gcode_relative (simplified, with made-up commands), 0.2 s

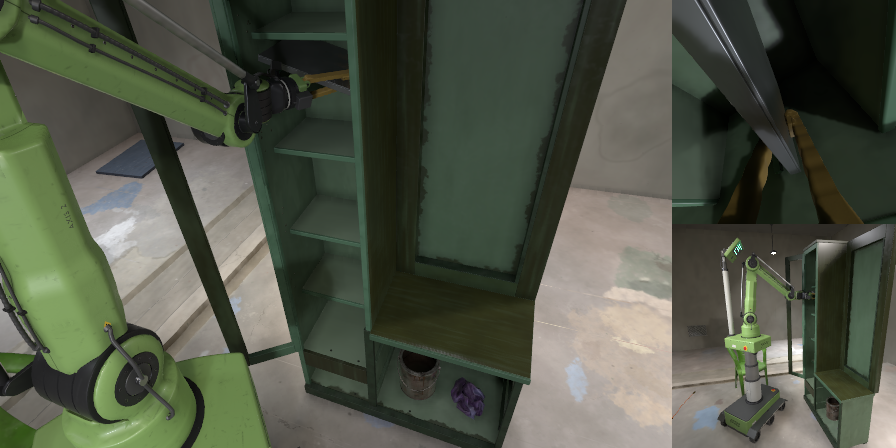R 490 -608 1307, 26 -96 -8, -33 -17 93, 3. Camera -437 -227 1639, 75 -25 -61, -38 -92 -9

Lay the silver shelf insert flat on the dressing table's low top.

G91 G1 X-1.8 Y3.7 Z0.9 A1.1 B-1.2 C0.0 S0.0
